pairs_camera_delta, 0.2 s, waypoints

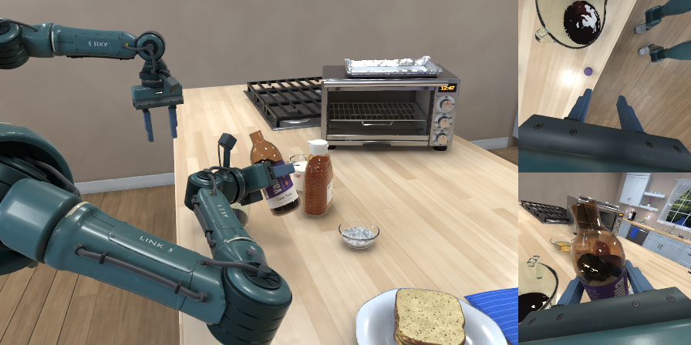R 35 2 937, 64 -16 75, 71 -25 -66, 66. L -235 -92 1067, 3 92 39, -91 19 -36, 46. Camera 527, -4 -92 -39

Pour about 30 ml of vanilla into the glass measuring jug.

R: position x=+2 y=+0 z=-2 rotation rx=+5.4 ry=-3.0 rz=+6.5 grip=-10 | L: position x=+0 y=+0 z=+0
